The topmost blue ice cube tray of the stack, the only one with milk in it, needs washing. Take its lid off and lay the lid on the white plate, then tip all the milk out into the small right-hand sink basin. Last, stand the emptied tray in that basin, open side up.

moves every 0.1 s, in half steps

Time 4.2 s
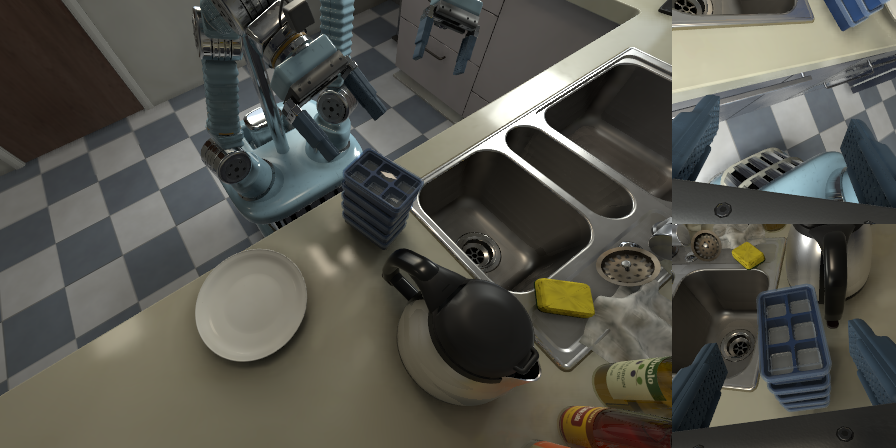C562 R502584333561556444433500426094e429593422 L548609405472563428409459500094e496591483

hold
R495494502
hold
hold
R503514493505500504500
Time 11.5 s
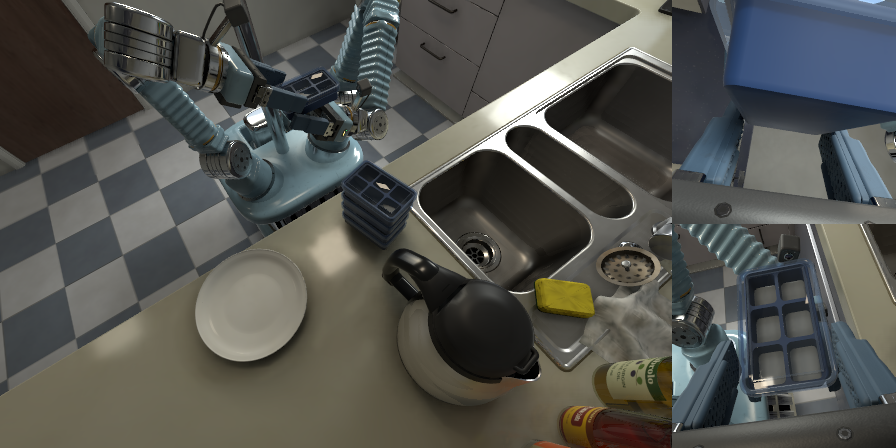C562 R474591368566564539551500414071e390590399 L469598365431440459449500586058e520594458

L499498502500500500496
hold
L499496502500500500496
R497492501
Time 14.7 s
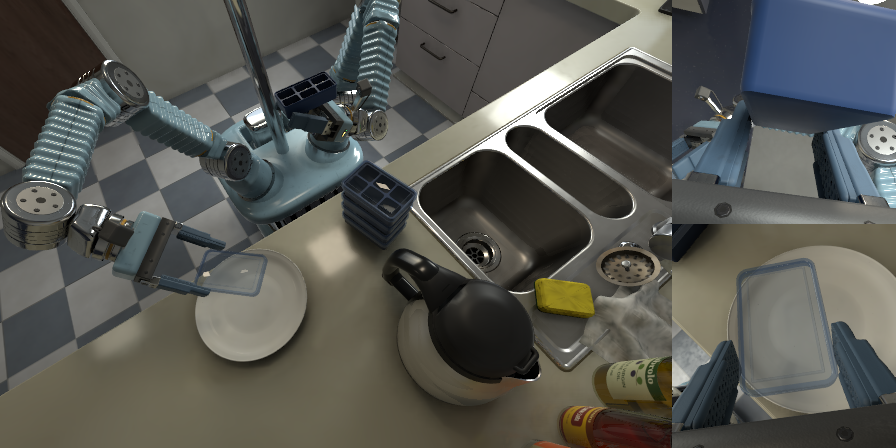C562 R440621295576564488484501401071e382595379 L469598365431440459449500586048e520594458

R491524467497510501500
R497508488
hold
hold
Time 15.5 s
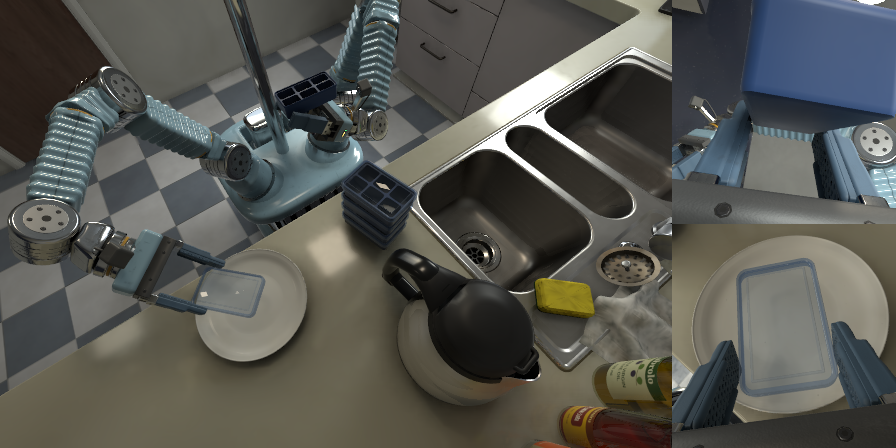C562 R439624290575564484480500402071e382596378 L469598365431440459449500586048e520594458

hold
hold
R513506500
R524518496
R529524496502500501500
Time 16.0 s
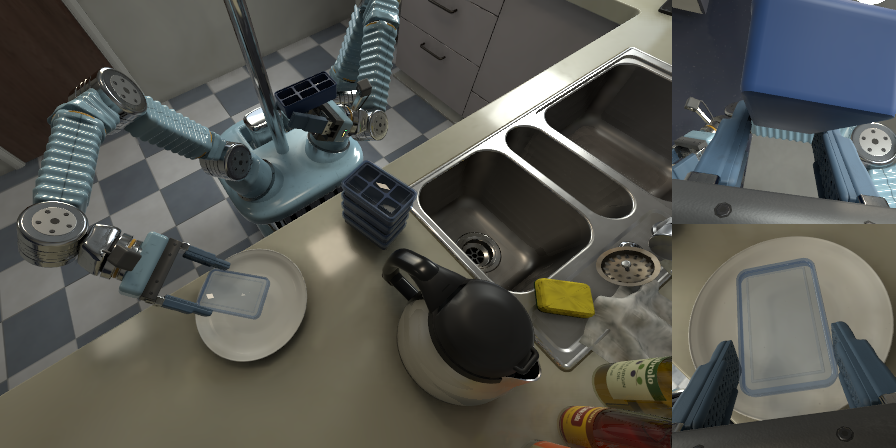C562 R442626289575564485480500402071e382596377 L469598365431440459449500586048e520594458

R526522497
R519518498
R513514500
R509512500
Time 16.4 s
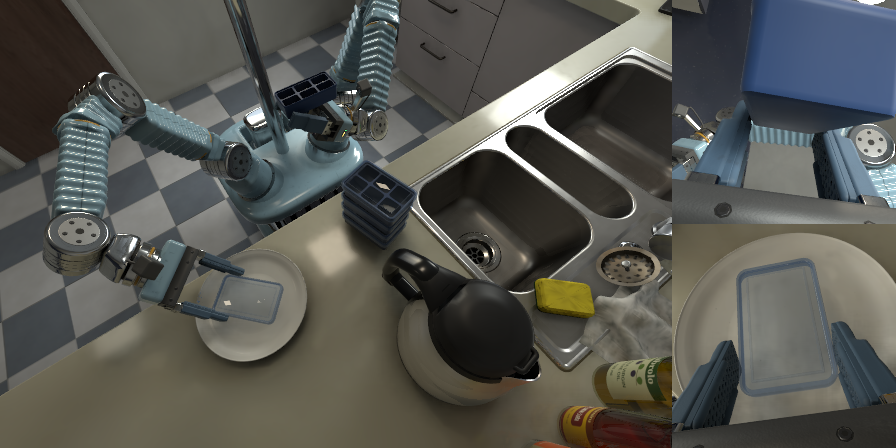C562 R446631288575564485480500402071e381597375 L469598365431440459449500586048e520594458

R506510501500500500512
R502506501
hold
hold
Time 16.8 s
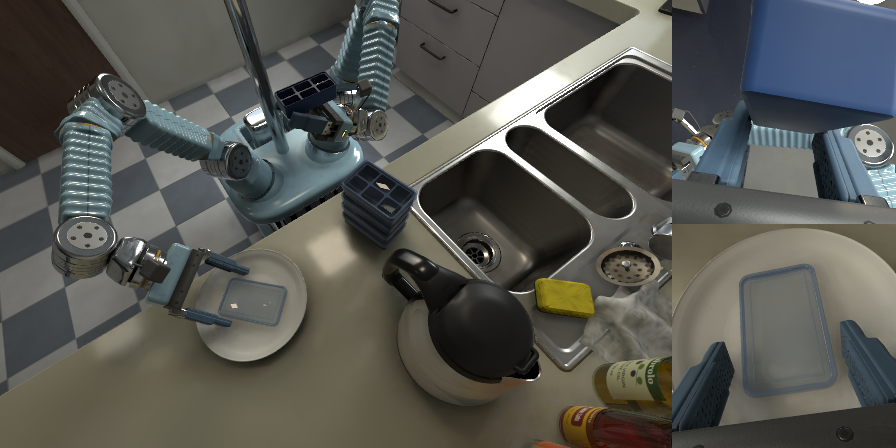C562 R447633288575564485480501402083e381597374 L469598365431440459449500586048e520594458

hold
hold
R491476505
R483452508
R483432523498496499500
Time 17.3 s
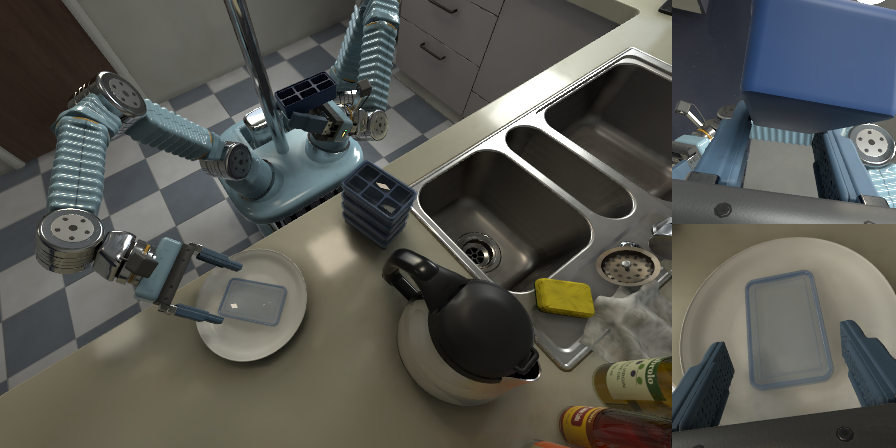C562 R444627289575564485480501402083e382597375 L469598365431440459449500586048e520594458

R492422541498488499500
R509414566500480500500
R526412587500472500500
R536410603500466500500
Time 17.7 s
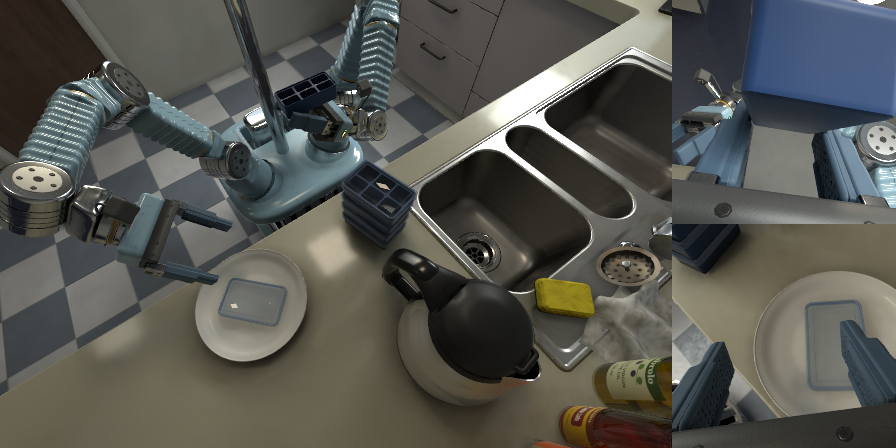C562 R447610303577564496496500400083e383595379 L469598365431440459449500586048e520594458

R537410605500464500500
R540412609500464500500
R541416612500464500500
R541422616500466500500
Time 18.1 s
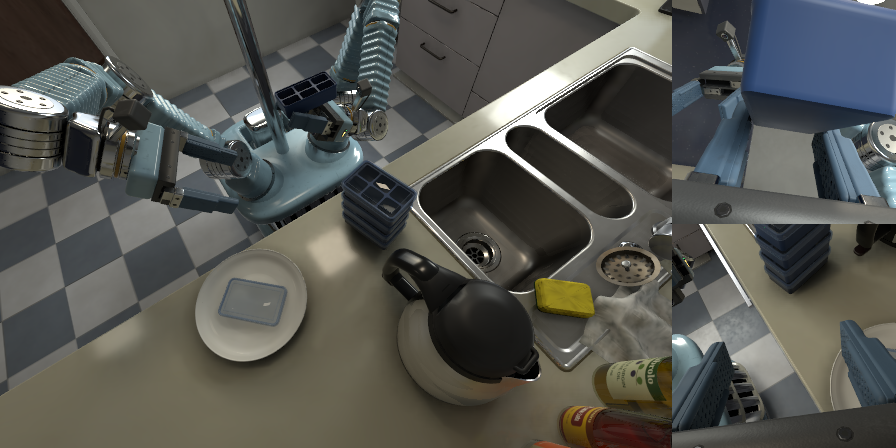C562 R455593325575565515521500402083e385594381 L469598365431440459449500586048e520594458

R543430617501466498497
R547446623501468498500
R548462624500470500500
R551478623500472500500
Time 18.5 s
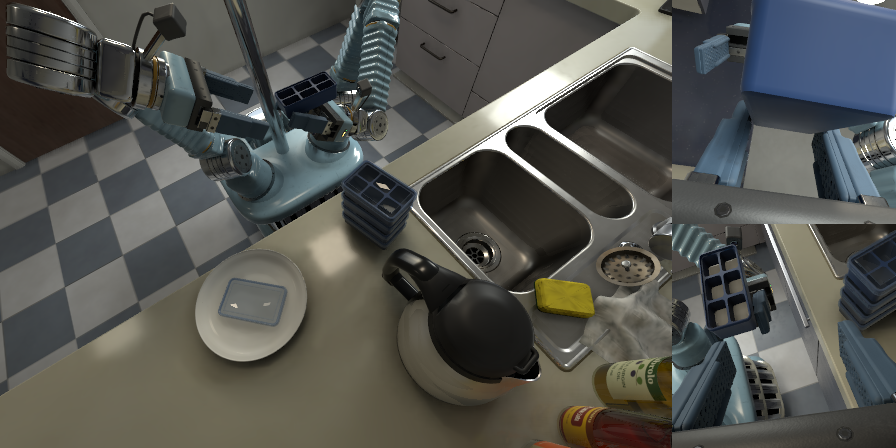C562 R465583350570565531541499409080e387593384 L469598365431440459449500586048e520594458

R546494610501478498500e508488544
R536500585501484498500e508490544
R524500557500490500497
R511500529
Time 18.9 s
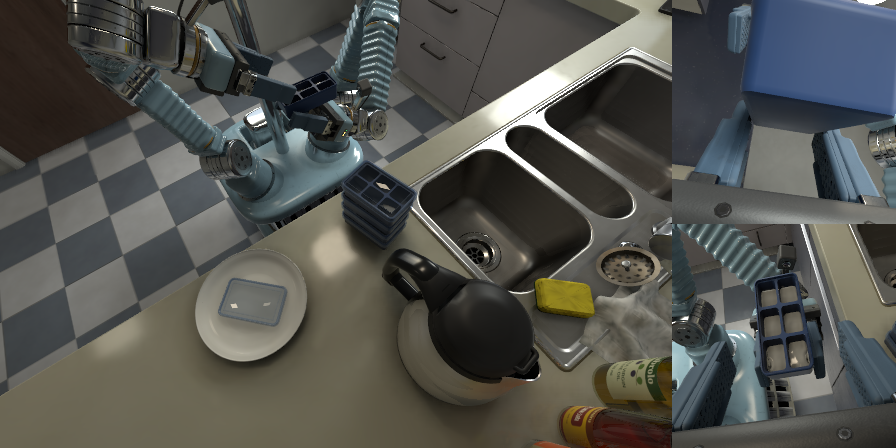C562 R471583366566565538551499414080e388591392 L469598365431440459449500586048e520594458

hold
hold
R500498500
hold
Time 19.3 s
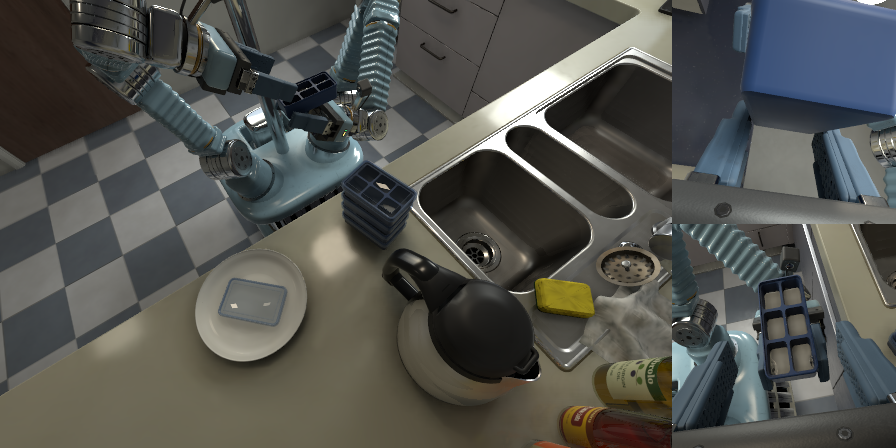C562 R471583366566564538551499414077e388591392 L469598365431440459449500586048e520594458

hold
hold
hold
hold
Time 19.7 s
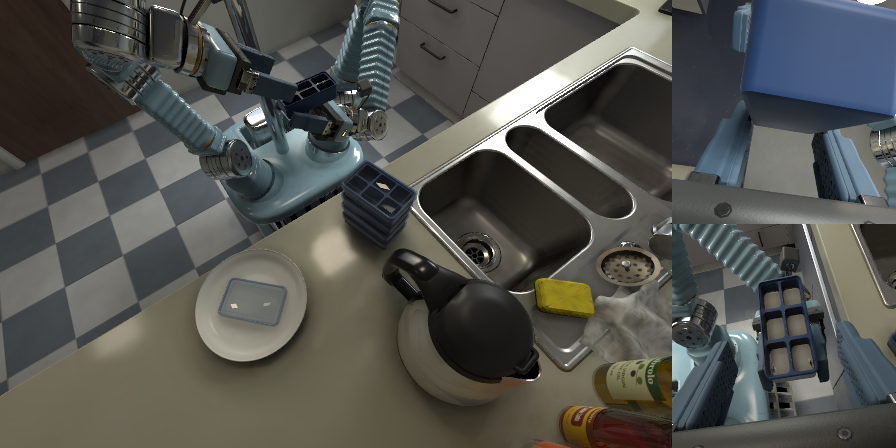C562 R472583366566564538551499414077e388591392 L469598365431440459449500586048e520594458

R497498501
hold
hold
hold
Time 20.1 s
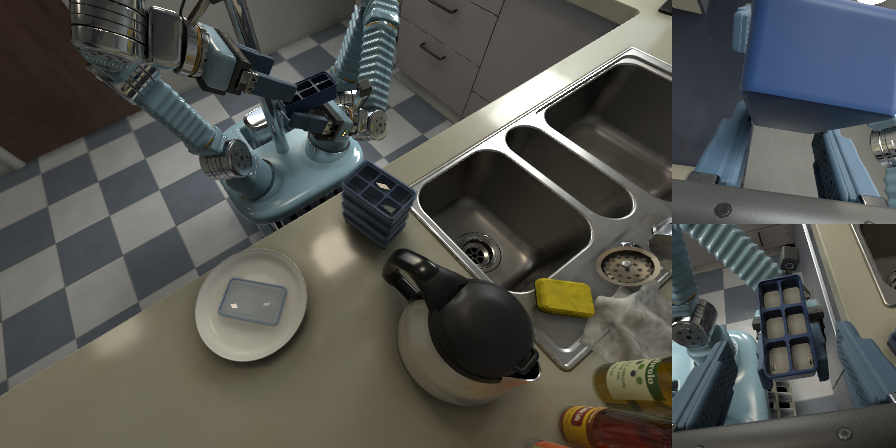C562 R471583366566564538551499414077e388591392 L469598365431440459449500586048e520594458

R508512506500498500497
R517526510501498498500
R524536515501498498497
R523536517
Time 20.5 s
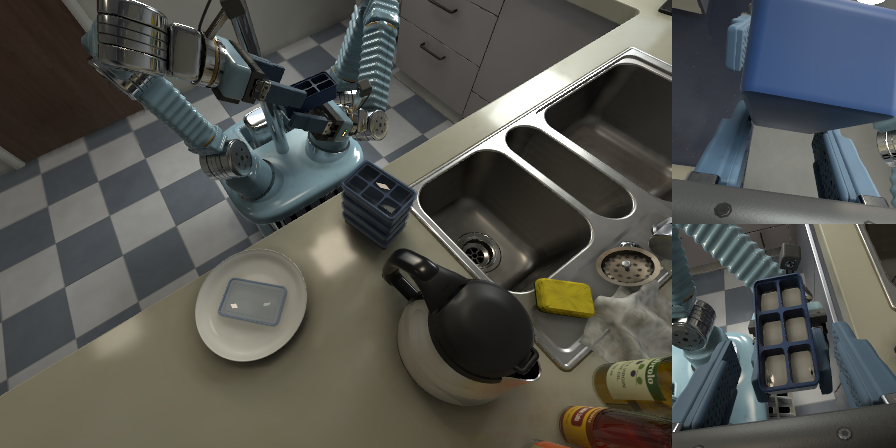C562 R475590368566564540552500414071e388590395 L469598365431440459449500586048e520594458

R520534514501500498497
R518528513
R510516507500500500497
R503504503
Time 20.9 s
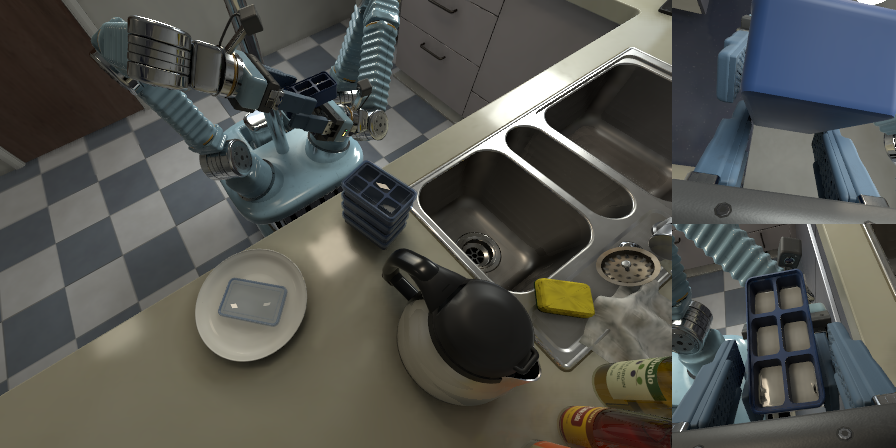C562 R478595370566563540552500415065e388590399 L469598365431440459449500586048e520594458

R499498502500500500497
hold
R499498502500500500497
hold
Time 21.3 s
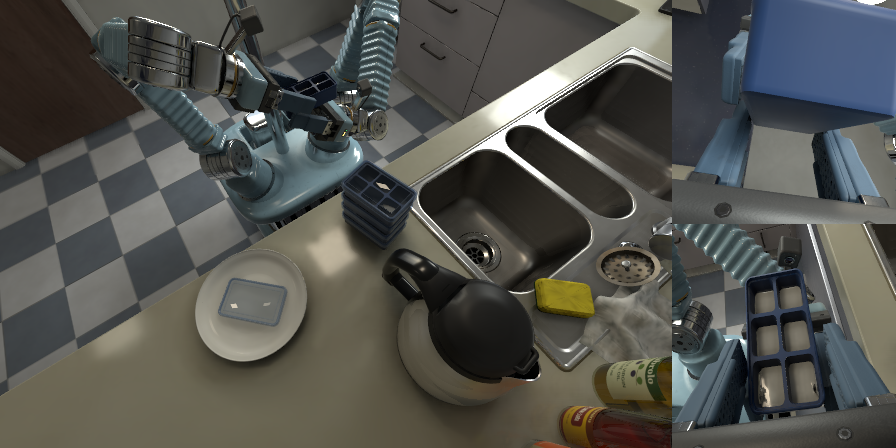C562 R478595370566563540552500415059e388590399 L469598365431440459449500586048e520594458

R499498502500500500497
hold
R499496502500500500497
hold
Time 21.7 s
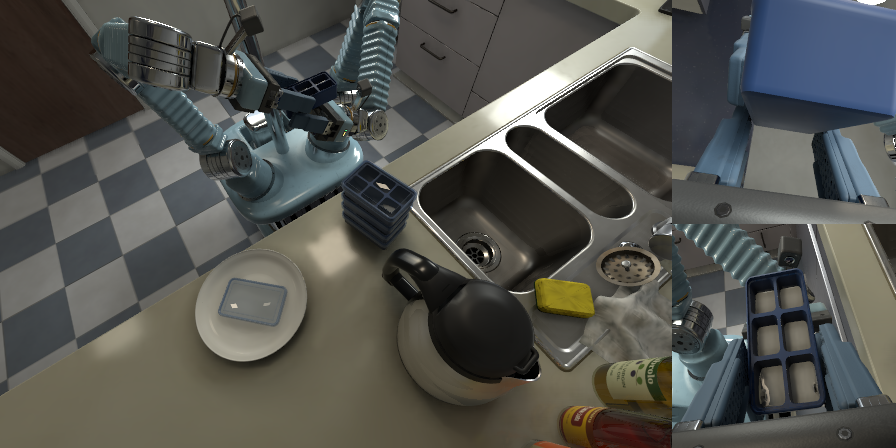C562 R478595370566563540552500415054e388590399 L469598365431440459449500586047e520594458

R499498502500500500497
hold
R499498502500500500497
hold
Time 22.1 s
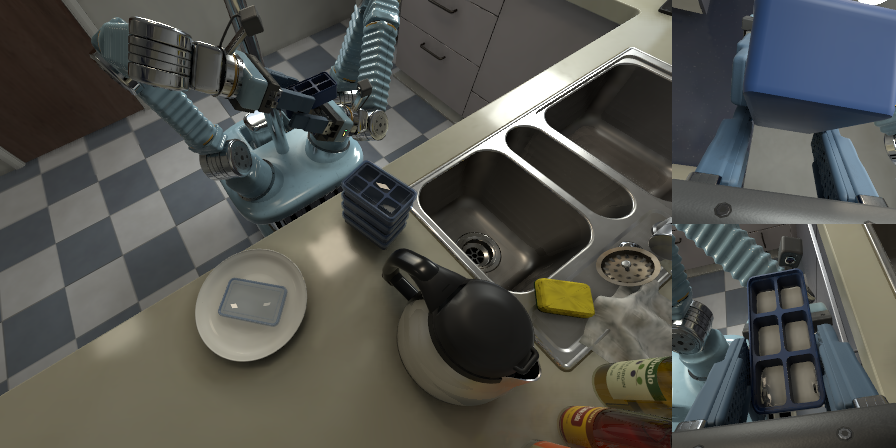C562 R478595370566563540552500415051e388590399 L469598365431440459449500586046e520594458

L498496504498500499507
hold
hold
hold
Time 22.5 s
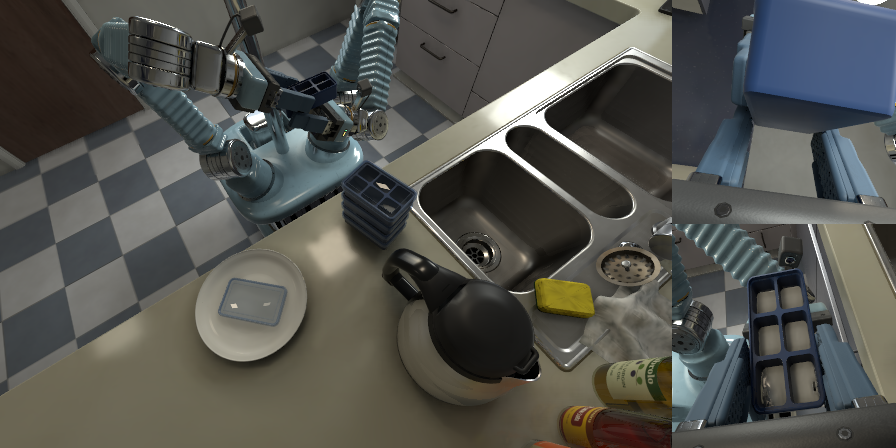C562 R478595370566563540552500415050e388590399 L469598365431440459449500586046e520594458

hold
R500498500500500500497 L497496501498500499531
hold
L499498502
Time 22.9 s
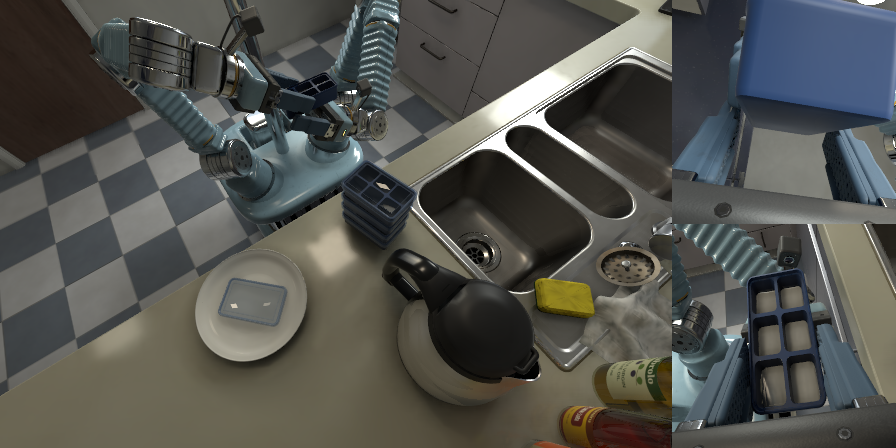C562 R478595370566563540552500415051e388590398 L469598365431440459449501586072e520594458

hold
R498496504498500499507
hold
L501498503501500498500
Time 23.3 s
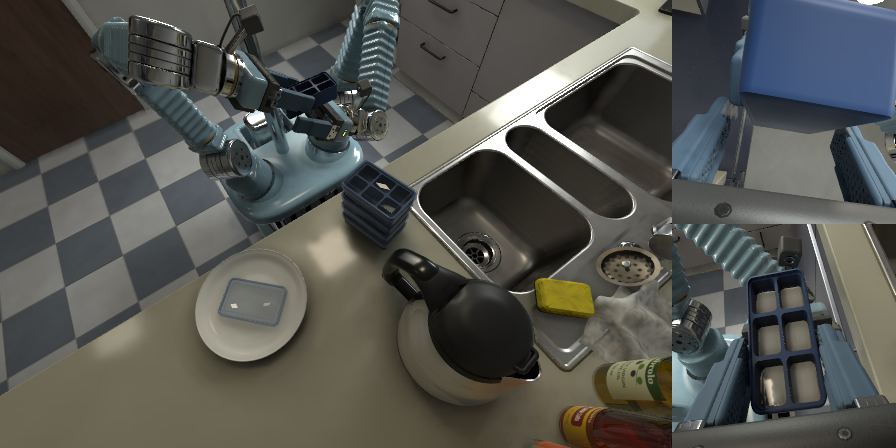C562 R478595370566563540552499415051e388590399 L469598365431440459449501586077e520594458

L510506507507498490500
L520512514515498478500
R499496502 L532516521520498465500
L537514524527500455500
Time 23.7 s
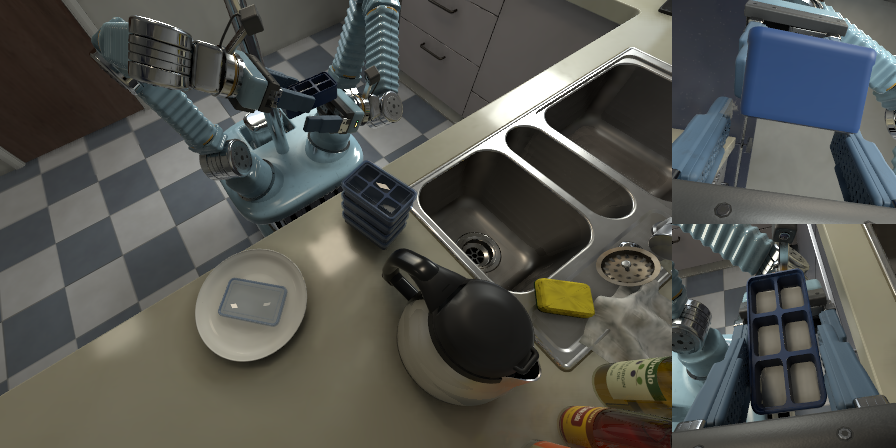C562 R478595370566563540552499415051e388590399 L474601368422459453448501585077e517593466

L537506526531500448500
L533494524531500446500
L532488521532498444500
L527486517533500447497
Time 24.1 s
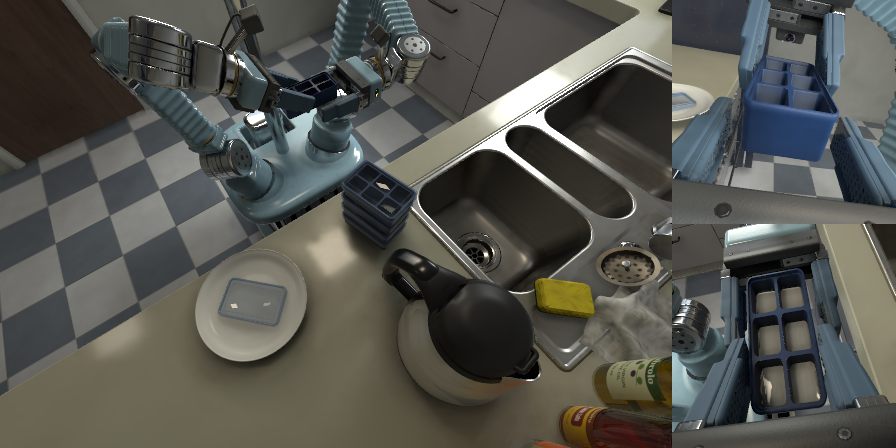C562 R478595370566563540552499415051e388590399 L482601372415503448448501585077e510593479

L520486514532500449500
L511486510532500451497
L504486506529500452500
L501488503528500454497
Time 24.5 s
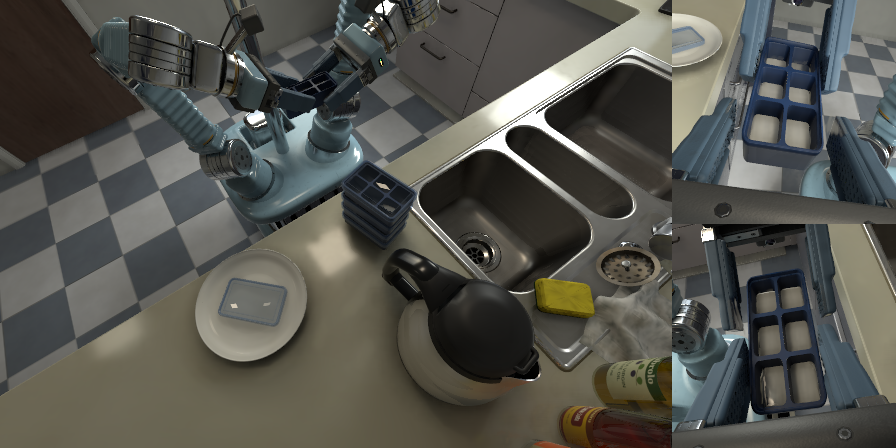C562 R478595370566563540552499415051e388590399 L484598374423543453448500586068e510593477

L498488499528500454500
L496488500526498457497
L498488499520498465500
L500490500513498477497
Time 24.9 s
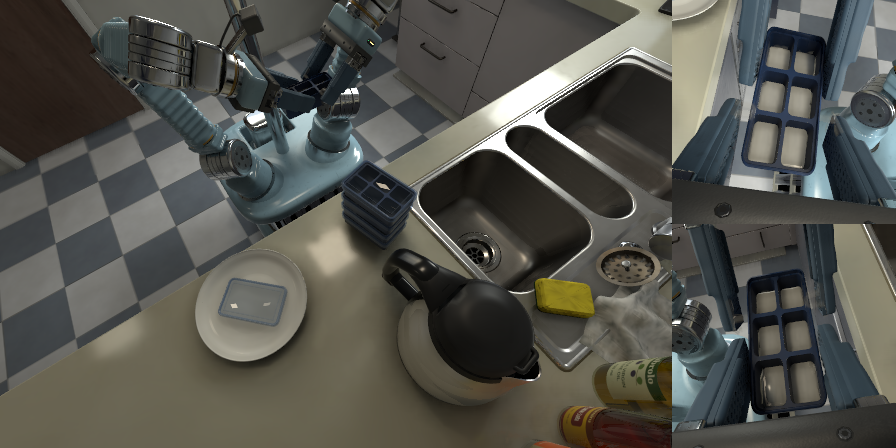C562 R478595370566563540552499415051e388590399 L484596374439569462448500585062e514592467

L500494500506500487500
L499498502502500496497
hold
L499498502500500500497
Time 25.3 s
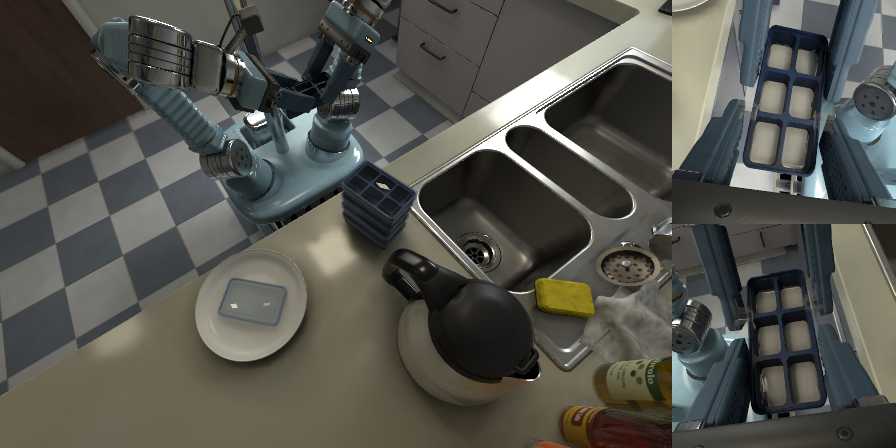C562 R478595370566563540552499415051e388590399 L484596373441572463447500585056e515592465

hold
L497498501500500500497
hold
L498498504500500500497
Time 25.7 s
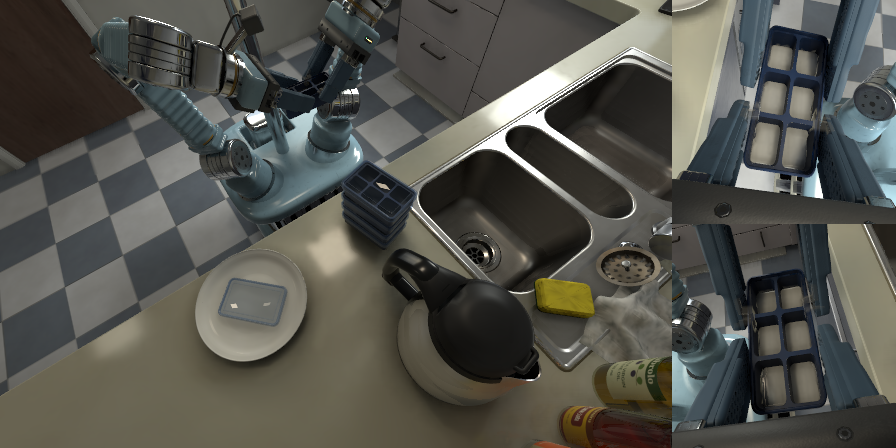C562 R478595370566563540552499415051e388590399 L484596373441572463447500585052e515592465

hold
L498498504500502500497
hold
L497496501500500500497
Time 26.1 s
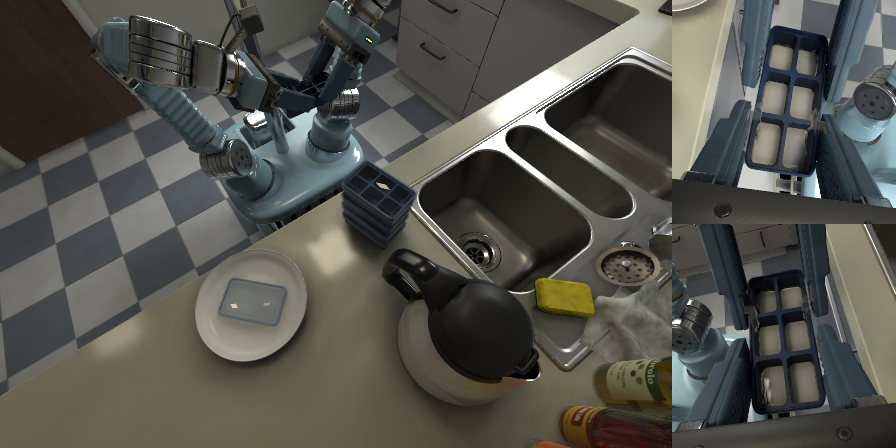C562 R478595370566563540552499415050e388590399 L484596373441572463447500585050e515592465

hold
L499498502500502500497
L498498504
hold
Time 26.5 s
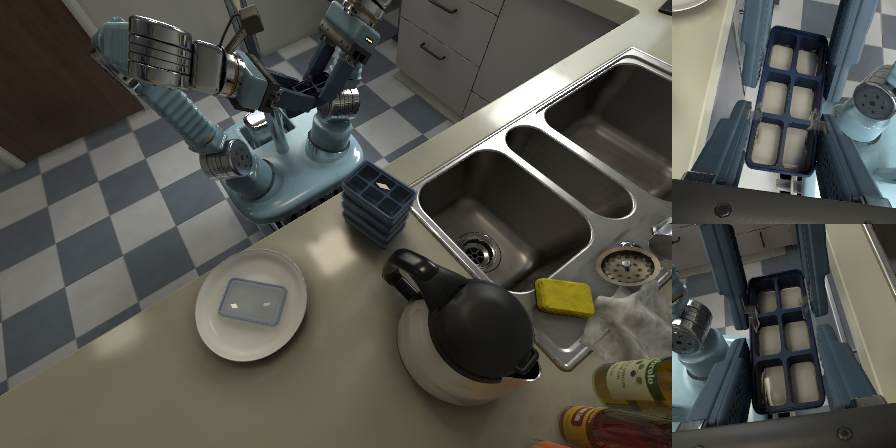C562 R478595370566563540552499415050e388590399 L484596373441572463447500585050e515592464

R497496501500500500530
hold
R499498502
hold
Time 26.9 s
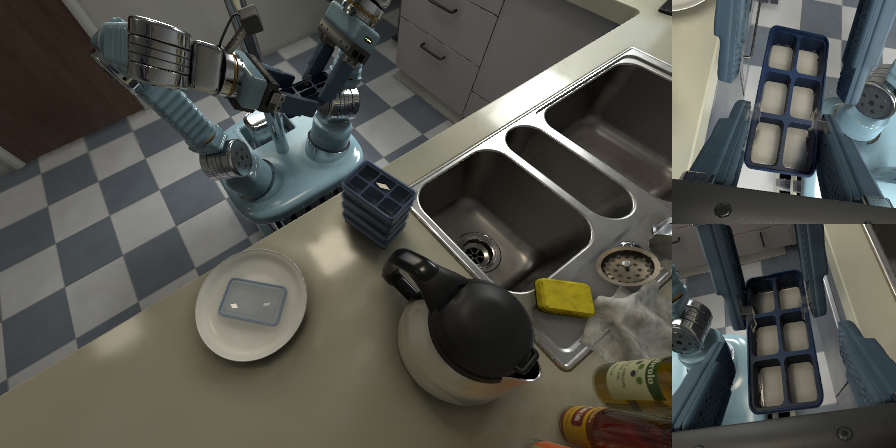C562 R478595370566563540552500415080e388590399 L484596374441572464448500585051e515592464

R499498502
R487486494
R466468482500500500503
R444462469500504500500
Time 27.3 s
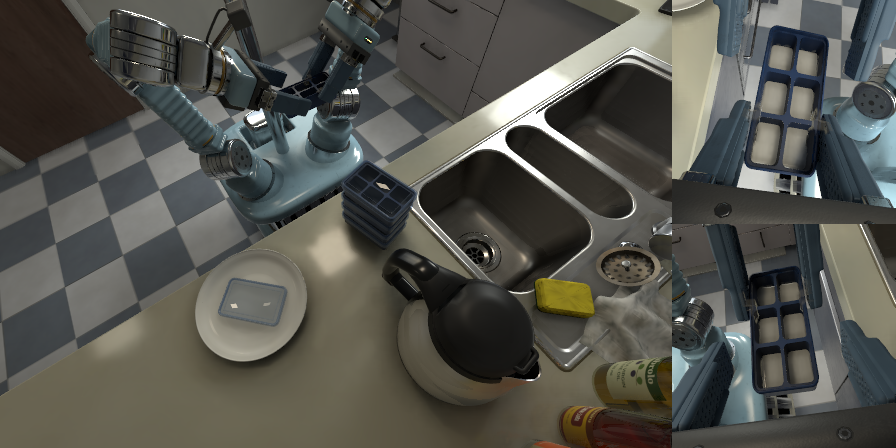C562 R474591367567563540552499414083e388590398 L484596374441572464448500585051e515592464

R426468464500512500505
R417482461500520500500 L506498501500496500500
R413494460500528500504 L517500501500488500500
R411504459500530500500e506498554 L534502498497480501500
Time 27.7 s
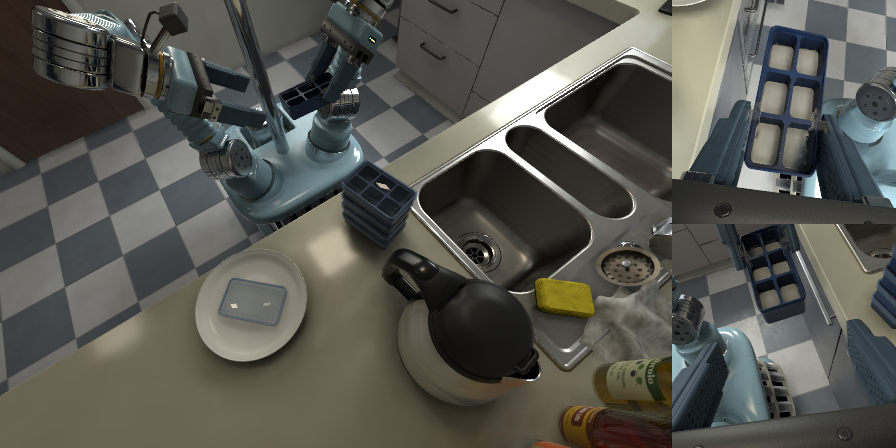C562 R457588358573563529537499407092e388590405 L486596373443572461443500582051e515592465

R412506462500530500500e508500545 L550504497497472501500
R427506468501526503500e505500531 L562508494500464500500
R443504476501520503500 L573510494500458500500
R466502484499512502500 L580512493500454500500
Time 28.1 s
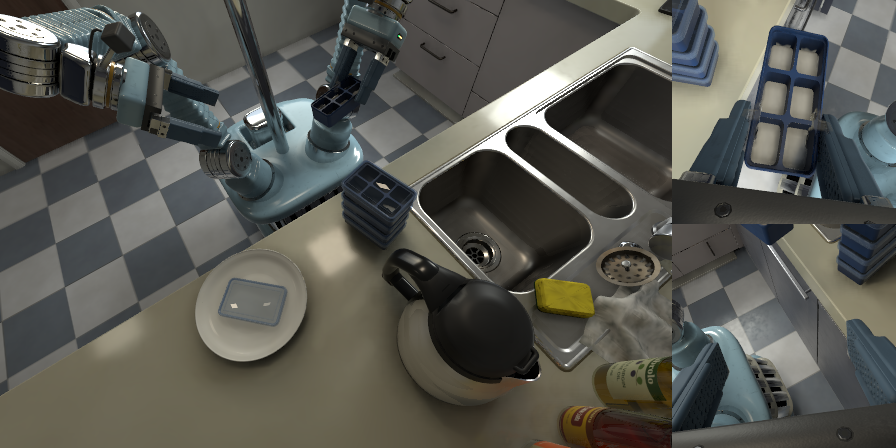C562 R443590352576563516521500402092e389590412 L500599372455572446423500564051e512592472

R485500495 L586516491500454500500
L591520489501454498500
L596524487500454500500
L598528484498454499500
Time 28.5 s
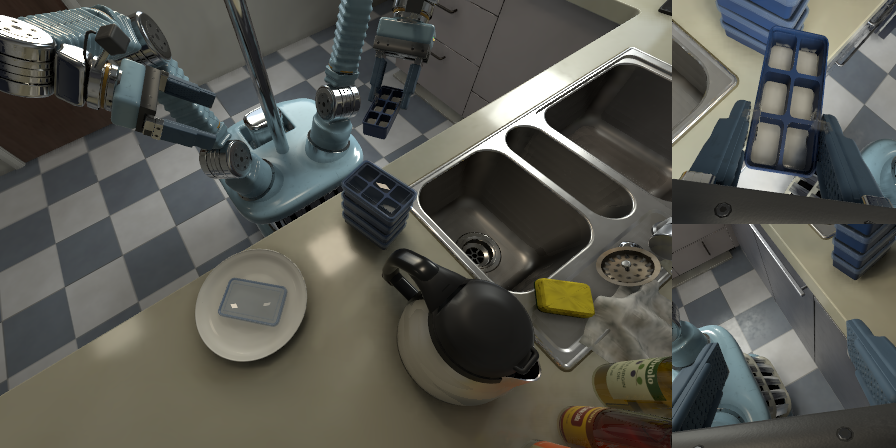C562 R442590351576563515520500402092e389590413 L520604369475572435407500536051e510592476

L604532480498454499500
L607536479500454500500
L609540478500454500500
L609542473500456500500
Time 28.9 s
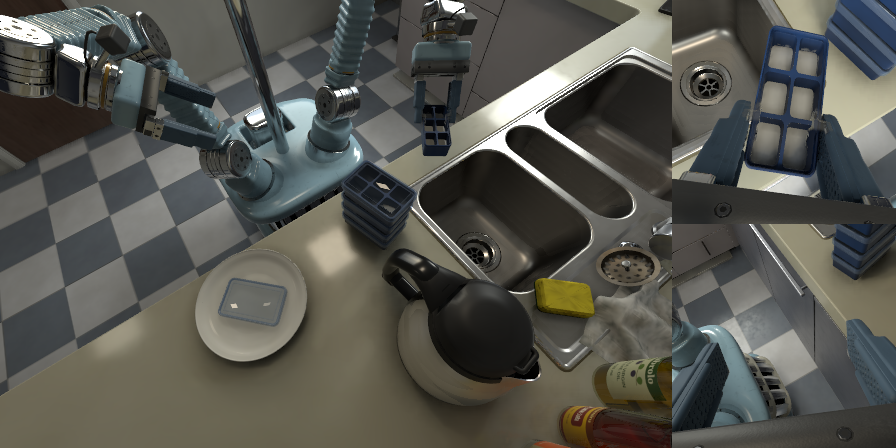C562 R442590351576563515520500402092e389590413 L543612364497572430400499503051e512592475

L610544467498456499500
L602546461499460497500
L586544456499468497500
L568538454498476499500
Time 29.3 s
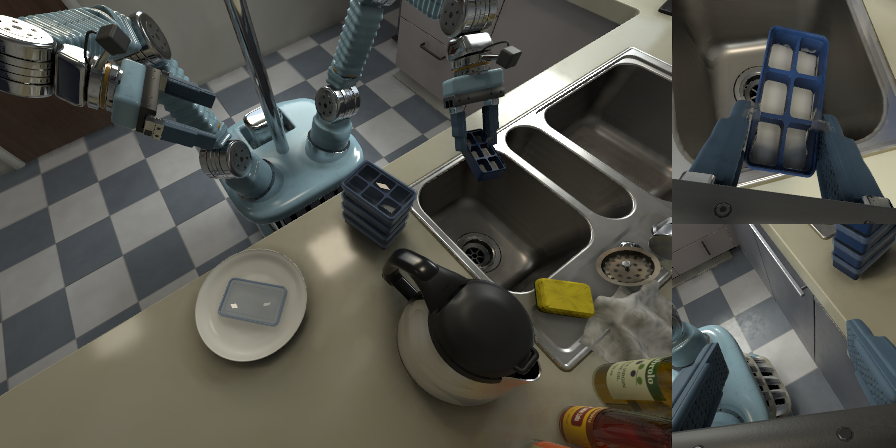C562 R442590351576563515520500402092e389590413 L563622356516572432403500477051e518593468

L550534455498484499500
L539530454500488500500
L532532444500492500500e522512442
L529538432e517512431
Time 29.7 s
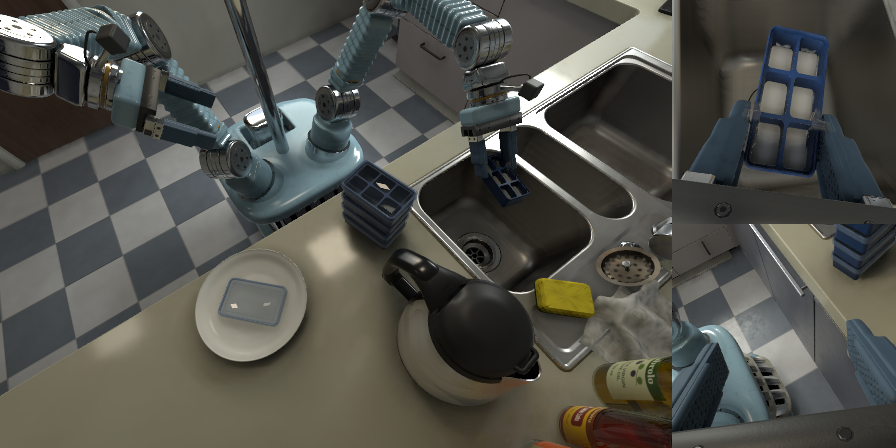C562 R442590351576563515520500402092e389590413 L572630345521572434405499470051e525596458

L520536428
L519534434
L515526448
L511518463
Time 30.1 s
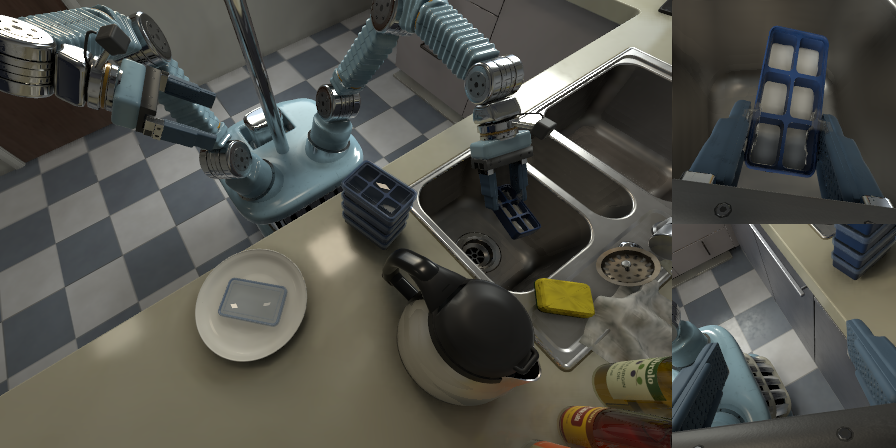C562 R442590351576563515520500402092e389590413 L576637332521572434405500470051e529600444

L505508480
hold
hold
hold
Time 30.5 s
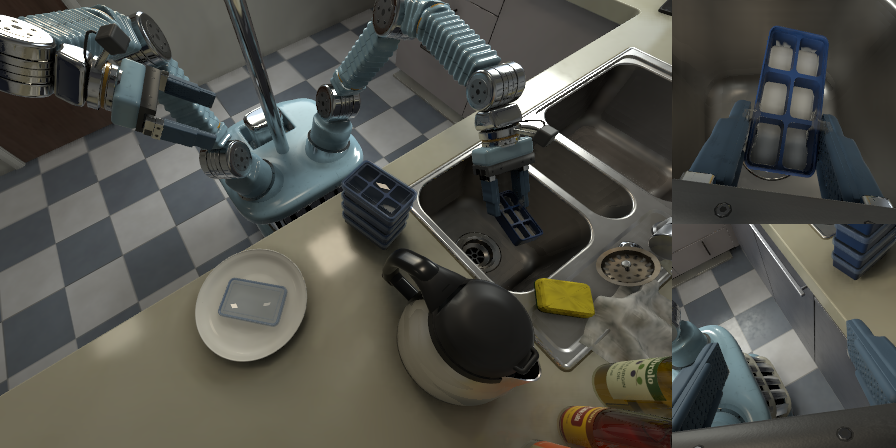C562 R442590351576563515520500402092e389590413 L576638330521571433405500470051e530601442

L497496501
hold
hold
hold
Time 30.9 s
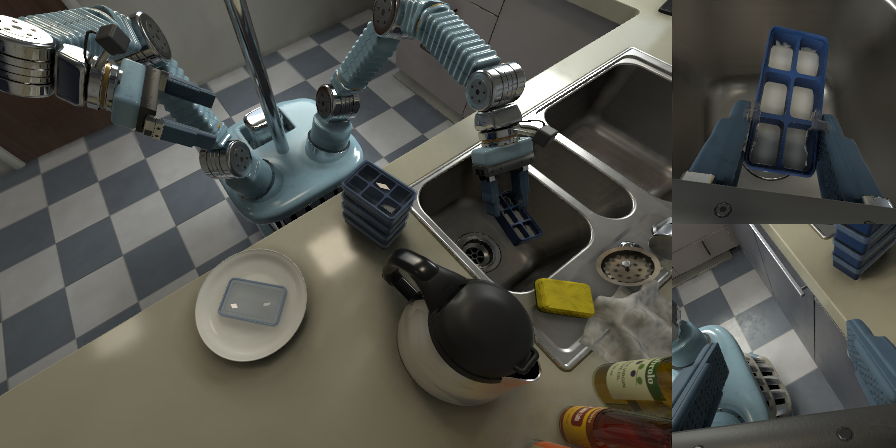C562 R442590351576563515520500402092e389590413 L576638330521572433405500470051e530601442

hold
hold
hold
hold
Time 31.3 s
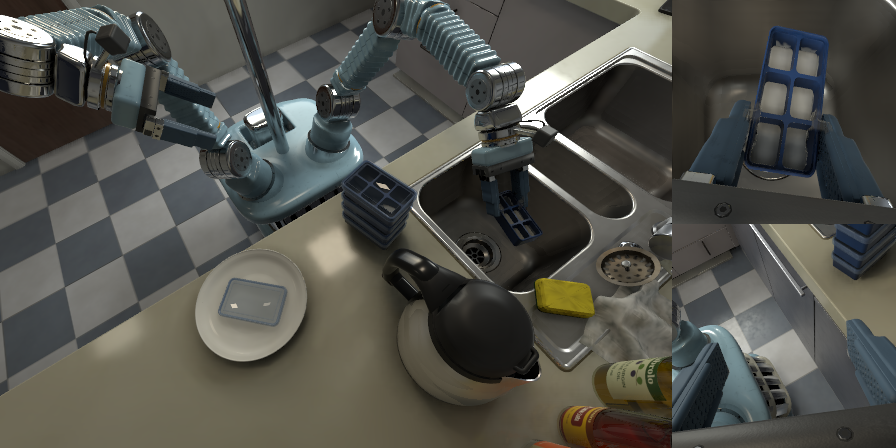C562 R442590351576563515520500402092e389590413 L576638330521572433405500470051e530601442

hold
hold
hold
hold
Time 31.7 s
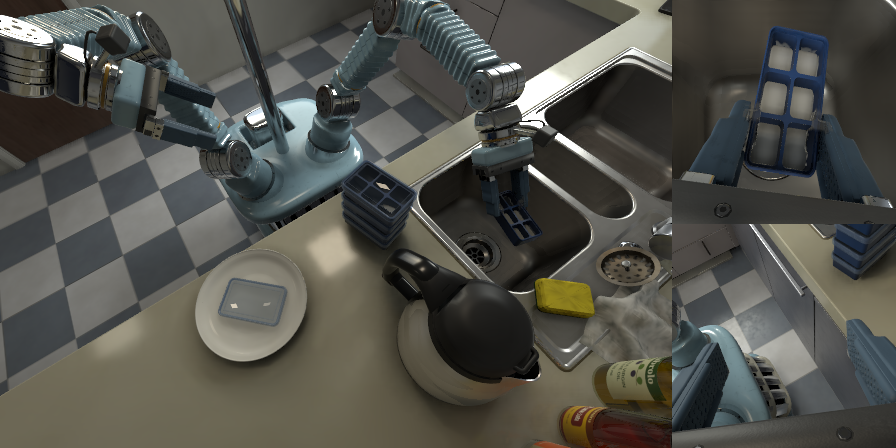C562 R442590351576563515520500402092e389590413 L576638330521572433405500470051e530601442

hold
L503502497503508488500
L507508494506518477500
L510514489510528465500
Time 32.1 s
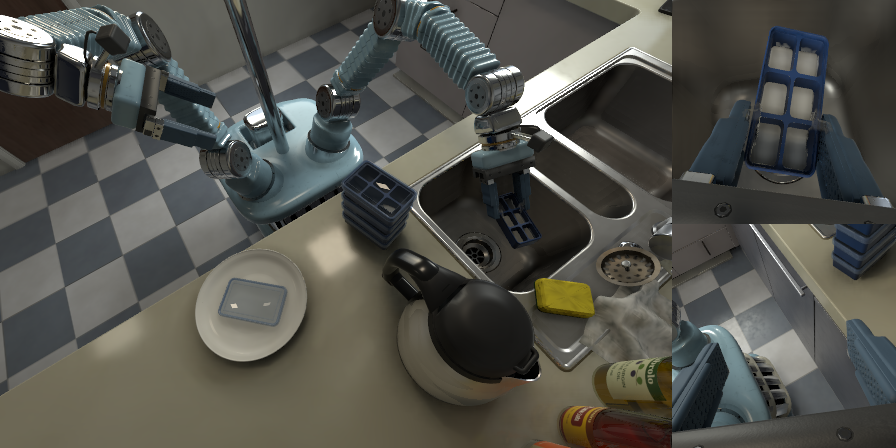C562 R442590351576563515520500402092e389590413 L577640329523571434403511478051e530601441

L510518487511534457500
L511518485512536455500
L510512487511534457500
L507510490511530461500
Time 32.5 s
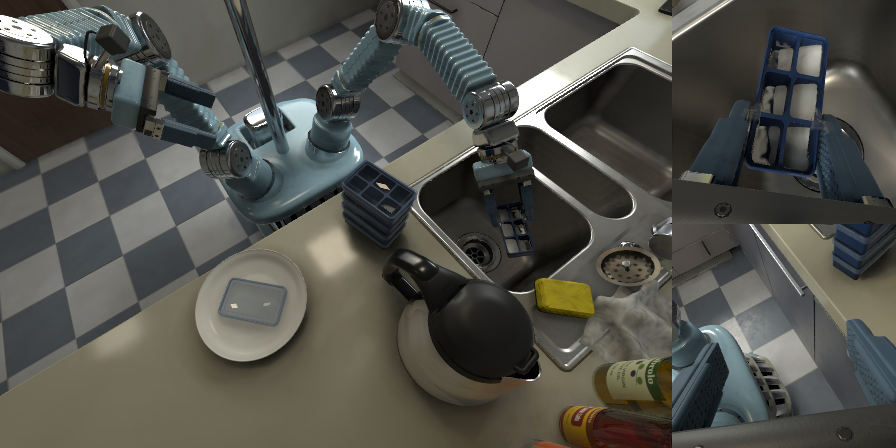C562 R442590351576563515520500402092e389590413 L580644326529569434409542504051e531602439

L504508491511528466500
L504506491511526467500
L505504494511524467500
L503504493511524467500
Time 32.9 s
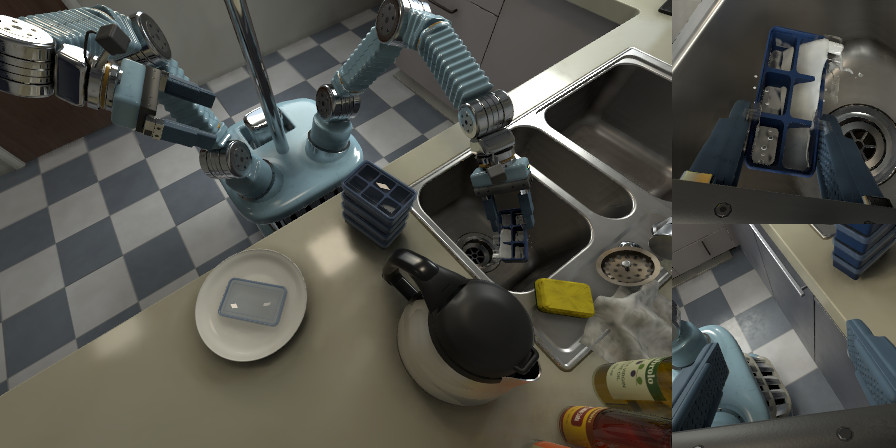C562 R442590351576563515520500402092e389590413 L581646324533567434425561525051e532603437

L503502493511524467500
L502502492512524468500
L502500492513526466500
L502500492514526465500
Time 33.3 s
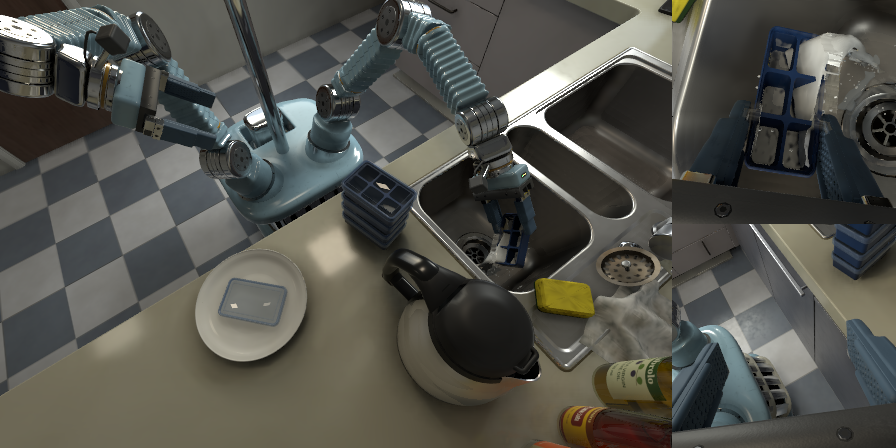C562 R442590351576563515520500402092e389590413 L581647322537565434448573543051e532603436

L503498493513528462500
L502496492514530460500
L502496492515530458500
L501494494515528458500
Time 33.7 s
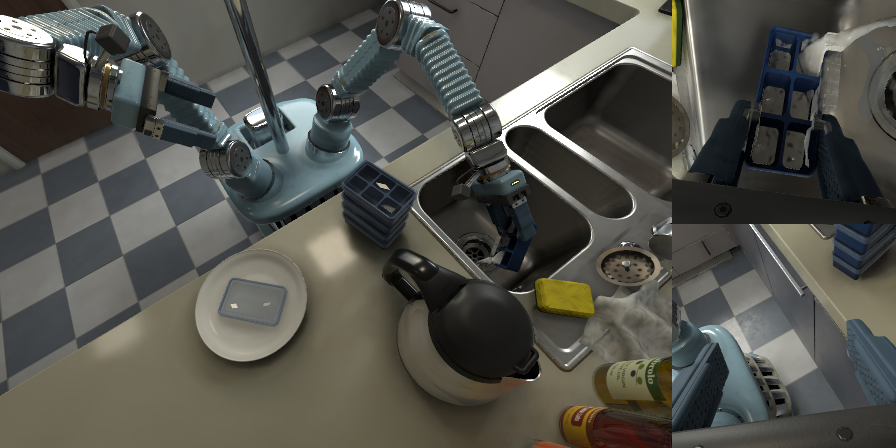C562 R442590351576563515520500402092e389590413 L582647320541561432481578559051e531604435

L501492494515528458500
L499490493518530457500
L500490491518530456500
L500488491518530451500
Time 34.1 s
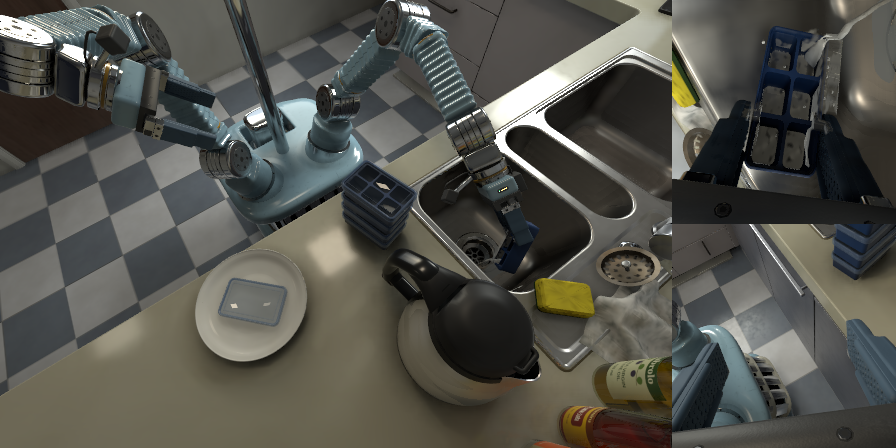C562 R442590351576563515520500402092e389590413 L582646318545556430520570569051e531603435

L499488493518532451500
L499486493517530455500
L500486496515526458500e504502502
L500488496511518467500
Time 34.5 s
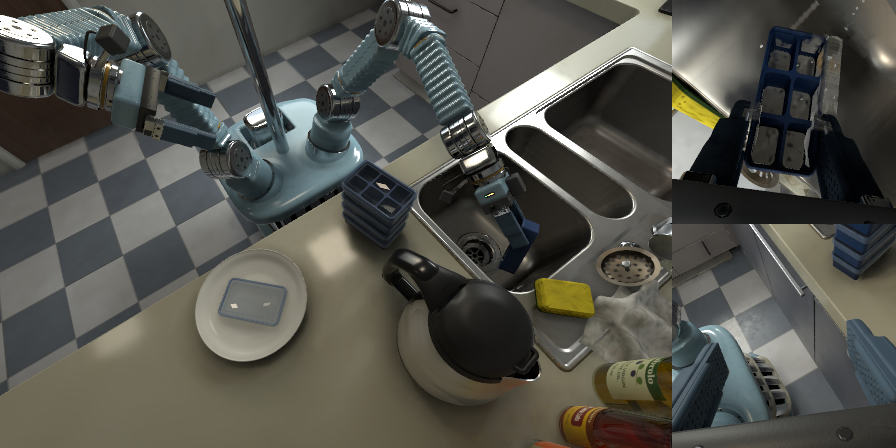C562 R442590351576563515520500402092e389590413 L582644317547550427554549569051e531603435

L499492497507512479500
L498496499505506489500
L499496502502502496500
hold
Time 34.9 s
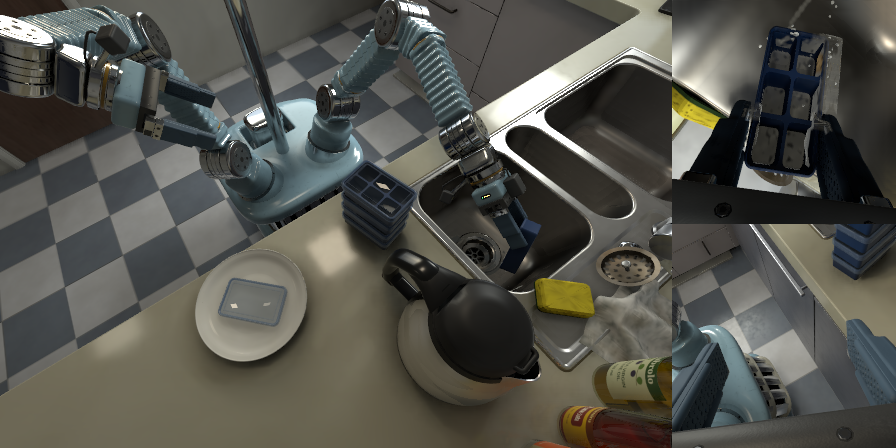C562 R442590351576563515520500402092e389590413 L582644316548548427560543568051e530603435

hold
hold
L498498504494492513500
L499500506490484526500
